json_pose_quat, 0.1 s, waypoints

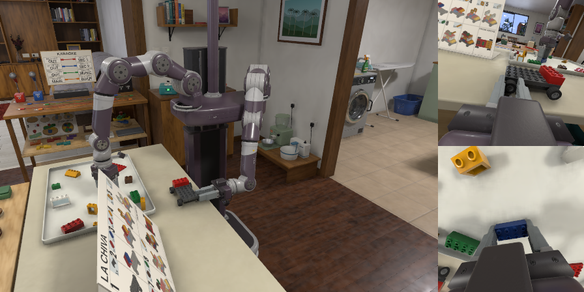R 128 -580 22, 0 0 -100, -76 -65 0, 63. L 326 -258 22, -1 -100 1, -100 1 -1, 27. Base. Camera 1192 -638 662, -80 43 -41, 47 88 1
{"right": {"position": [0.128, -0.580, 0.022], "rotation": [0.000, 0.909, -0.417, 0.001], "gripper": 0.063}, "left": {"position": [0.326, -0.258, 0.022], "rotation": [0.504, 0.493, -0.504, 0.500], "gripper": 0.027}, "base": [0.000, 0.000, 0.000]}

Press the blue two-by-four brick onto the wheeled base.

{"right": {"position": [0.129, -0.580, 0.022], "rotation": [-0.001, 0.911, -0.412, -0.002], "gripper": 0.053}, "left": {"position": [0.326, -0.259, 0.022], "rotation": [0.500, 0.495, -0.503, 0.502], "gripper": 0.000}, "base": [0.000, 0.000, 0.001]}
